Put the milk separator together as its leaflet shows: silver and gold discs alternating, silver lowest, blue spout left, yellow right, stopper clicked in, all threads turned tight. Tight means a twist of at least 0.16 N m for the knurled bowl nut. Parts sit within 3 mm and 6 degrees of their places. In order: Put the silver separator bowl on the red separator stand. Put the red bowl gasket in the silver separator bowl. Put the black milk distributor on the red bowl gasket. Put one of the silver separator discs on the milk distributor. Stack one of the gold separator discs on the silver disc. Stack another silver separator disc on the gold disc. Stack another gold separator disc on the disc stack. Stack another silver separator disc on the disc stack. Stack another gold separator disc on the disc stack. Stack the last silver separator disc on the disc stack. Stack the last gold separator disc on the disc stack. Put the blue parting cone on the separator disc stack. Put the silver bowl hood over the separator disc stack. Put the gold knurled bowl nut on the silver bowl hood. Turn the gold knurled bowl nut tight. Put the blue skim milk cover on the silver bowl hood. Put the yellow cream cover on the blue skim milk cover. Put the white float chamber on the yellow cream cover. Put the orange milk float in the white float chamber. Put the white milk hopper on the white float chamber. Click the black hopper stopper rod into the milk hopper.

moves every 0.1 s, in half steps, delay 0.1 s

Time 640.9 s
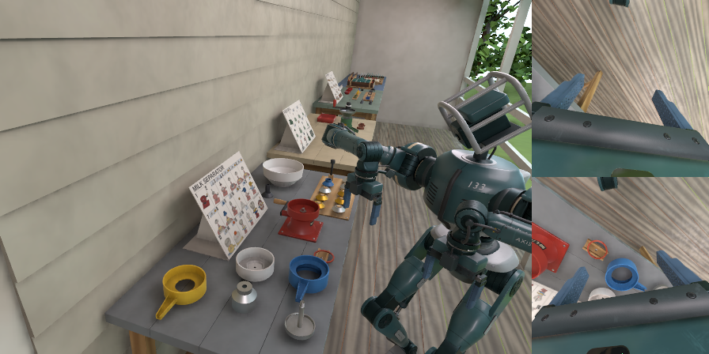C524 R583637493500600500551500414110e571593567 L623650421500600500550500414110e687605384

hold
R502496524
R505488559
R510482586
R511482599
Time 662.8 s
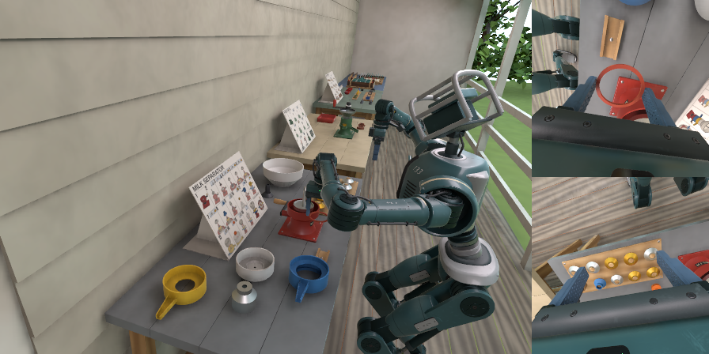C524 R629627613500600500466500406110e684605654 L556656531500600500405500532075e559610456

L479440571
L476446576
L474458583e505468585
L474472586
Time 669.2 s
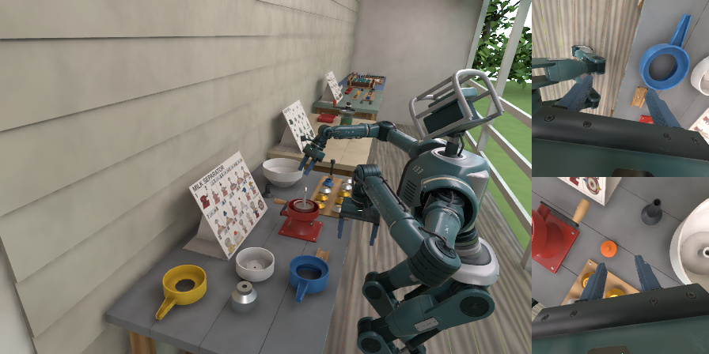C524 R548658627454587483463499593046e648609650 L577648472500600501405500532085e597613402

R455514512499536508500
R458514512499536508500
R459516514502536509500
R458514515502536509500
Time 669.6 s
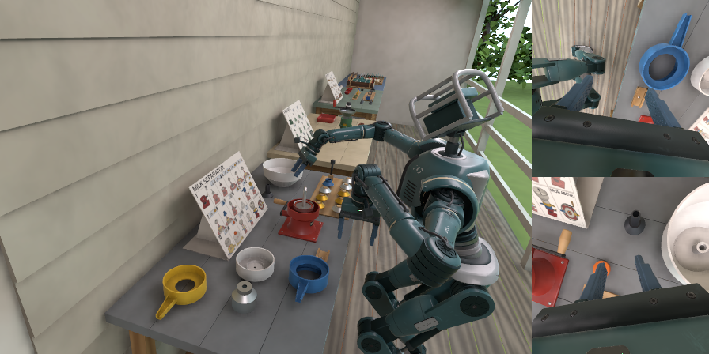C524 R538661630446584497490497599046e642608648 L577648472500600501405500532085e597613402

R459514514502536509500
R461514515502536509500
R461514513502536509500
R462514514502536509500
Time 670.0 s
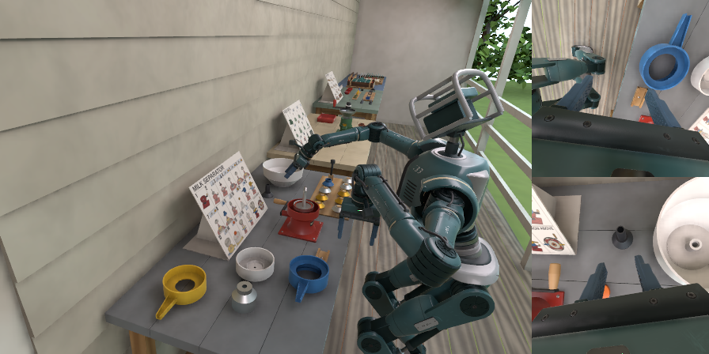C524 R529665633442580513517496598046e634609643 L577648472500600501405500532085e597613402

R462514514504536507500
R462514514504536507500
R462514514502536509500e453506464
R462514514502536509500e455506460
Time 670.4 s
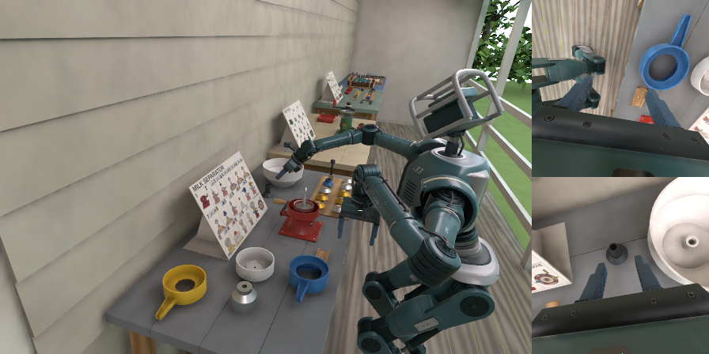C524 R521668636443577530543496590046e624611636 L577648472500600501405500532085e597613402

R462512514502536509500
R464514513502536509500
R464514513502534509500
R465514512504532507500
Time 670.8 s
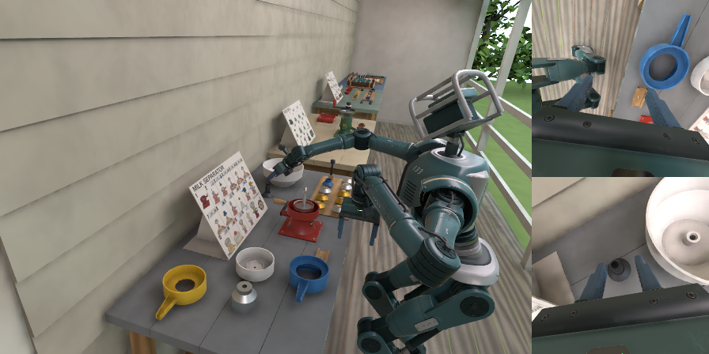C524 R513671639449573546566499575046e614614625 L577648472500600501405500532085e597613402

R469510510504528507500
R483506504501516504500
hold
hold
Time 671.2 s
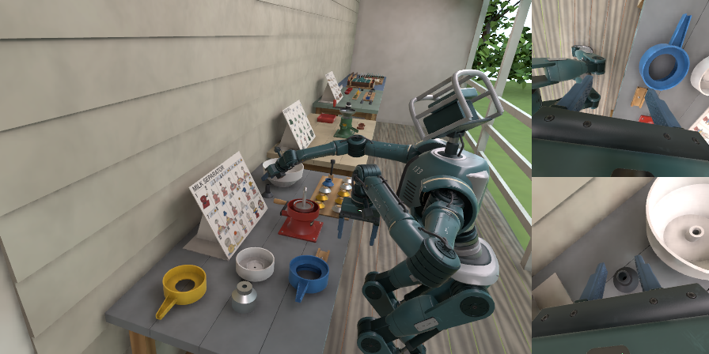C524 R509673640454571553575500566046e608618617 L577648472500600501405500532085e597613402

hold
R497522500
R496544498
R496556498
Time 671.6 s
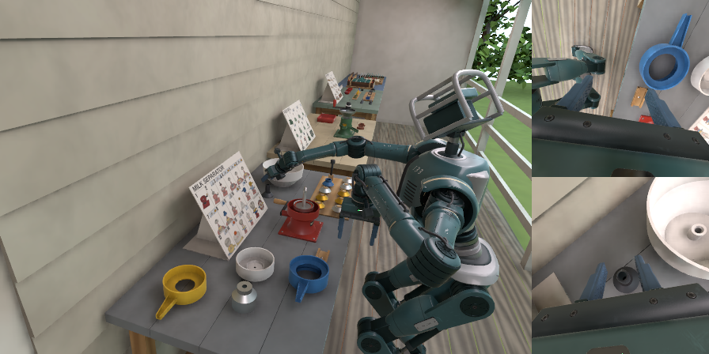C524 R508677640454571553575500566046e607621616 L577648472500600501405500532085e597613402

R499552498
R500542500
R500528500
R499514498
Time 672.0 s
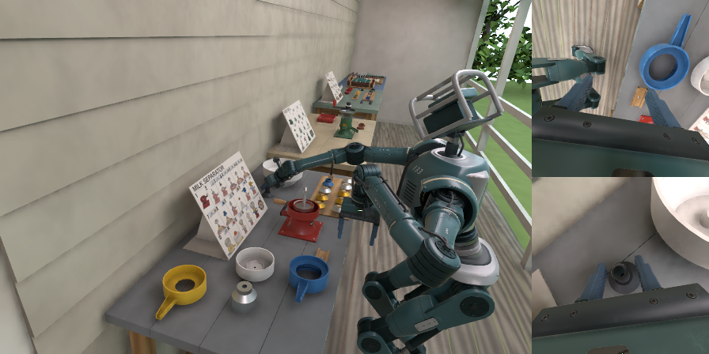C524 R508687640453571553575500566046e606626612 L577648472500600501405500532085e597613402

R500504500
hold
R501500502500502500464
R500500500
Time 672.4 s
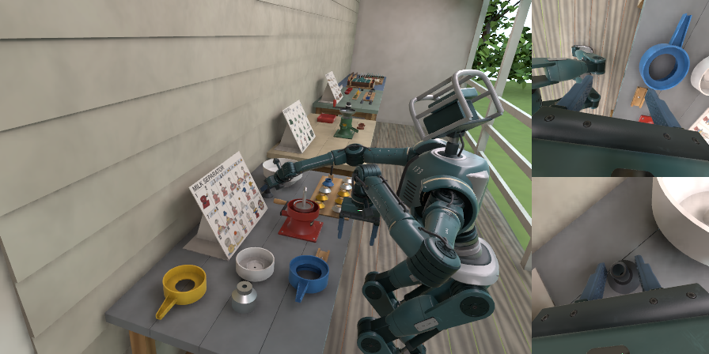C524 R508687640454571553576500565042e606627612 L577648472500600501405500532085e597613402

hold
hold
hold
hold
